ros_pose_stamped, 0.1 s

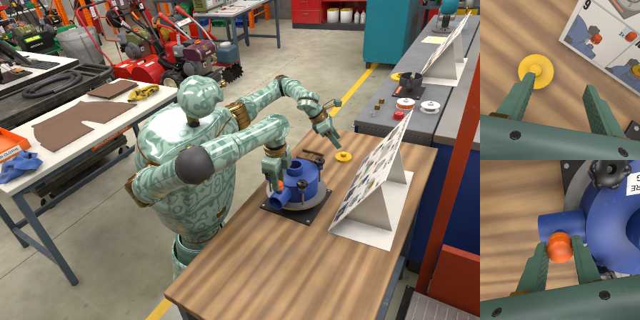R 416 30 1016, 0 -1 -100, -8 100 -1, 29. L 463 414 966, 48 23 -84, 43 -90 0, 60. Base. Camera 879 -692 1717, -53 63 -57, 81 57 -13
right_pose: {position: {x: 0.4162, y: 0.0296, z: 1.0157}, orientation: {x: 0.039, y: -0.999, z: 0.003, w: 0.000}}
right_gripper: {position: 0.0287}
left_pose: {position: {x: 0.4627, y: 0.4142, z: 0.9658}, orientation: {x: -0.936, y: -0.215, z: -0.272, w: 0.061}}
left_gripper: {position: 0.0595}
base: {forward: 0.0000, left: 0.0000, turn_left: 0.000}

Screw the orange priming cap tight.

right_pose: {position: {x: 0.4163, y: 0.0301, z: 1.0152}, orientation: {x: -0.013, y: -1.000, z: 0.003, w: 0.001}}
right_gripper: {position: 0.0003}
left_pose: {position: {x: 0.4630, y: 0.4143, z: 0.9655}, orientation: {x: -0.936, y: -0.214, z: -0.272, w: 0.061}}
